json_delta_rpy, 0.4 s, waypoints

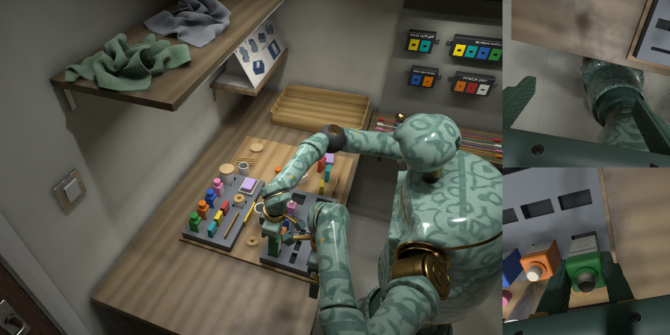R 487 121 109, 0 -1 -100, -1 100 -1, 33. L 319 266 230, 0 0 -100, 0 -100 0, 110. Base. Camera 267 797 1058, 29 -68 -67, -93 -37 -3

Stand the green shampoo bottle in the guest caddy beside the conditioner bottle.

{"right": {"position": {"x": 0.0, "y": -1.0, "z": -4.0}, "rotation": {"roll": 0.2, "pitch": 0.0, "yaw": -0.1}, "grip": 0.27}, "left": {"position": {"x": -0.1, "y": -0.4, "z": 0.1}}, "base": {"forward": 0.1, "left": 0.1, "turn_left": 0.0}}
